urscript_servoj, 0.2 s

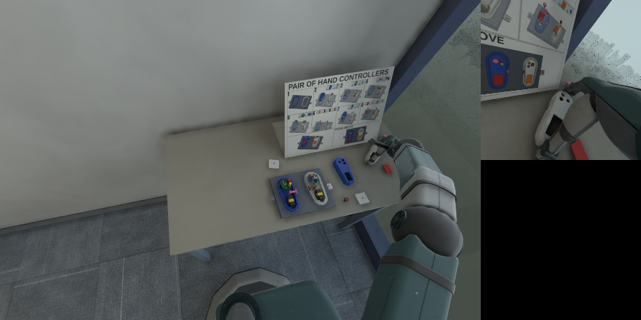R joints -44 76 44 21 12, 609 568 15, -4 12 -99, 82 58 4, 96, tips 16 -19 119, 22 112 121, 4 111 123. Torso joints 579. Base. Head 77 60. Camera -46 238 764, 11 48 -87, 98 -22 0
servoj([-0.7748, 1.3225, 0.7701, 0.3579, 0.2008])
rq_move(0)
set_thumb([0.016, -0.019, 0.119])
set_index([0.022, 0.112, 0.121])
set_middle([0.004, 0.111, 0.123])
set_torso([0.579])
set_base([0.000, 0.000, 0.0000])
set_head([1.3491, 1.0513])

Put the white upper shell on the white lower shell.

servoj([-0.7742, 1.3006, 0.7824, 0.3700, 0.2006])
set_thumb([0.015, -0.012, 0.122])
set_index([0.021, 0.105, 0.124])
set_middle([0.004, 0.108, 0.124])
